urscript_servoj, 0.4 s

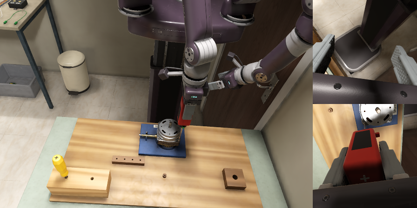R joints -30 22 49 81 1 27 -61, 391 5 266, 1 1 -100, -100 -1 -1, 46. L joints 20 50 37 113 40 28 -17, 162 153 199, -50 -50 -71, -71 70 1, 94. Torso joints 973. Base. Camera 867 -122 800, -68 4 -73, -2 100 7
servoj([-0.5281, 0.3790, 0.8594, 1.4140, 0.0108, 0.4710, -1.0615]) # right
rq_move(130) # right
servoj([0.3409, 0.8645, 0.6413, 1.9749, 0.6945, 0.4951, -0.2978]) # left
rq_move(0) # left
set_torso([0.973])
set_base([0.000, 0.000, 0.0000])

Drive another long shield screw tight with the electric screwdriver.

servoj([-0.5252, 0.3968, 0.8600, 1.4024, 0.0090, 0.4672, -1.0633]) # right
rq_move(157) # right
servoj([0.3389, 0.8666, 0.6377, 1.9731, 0.6918, 0.4987, -0.2925]) # left
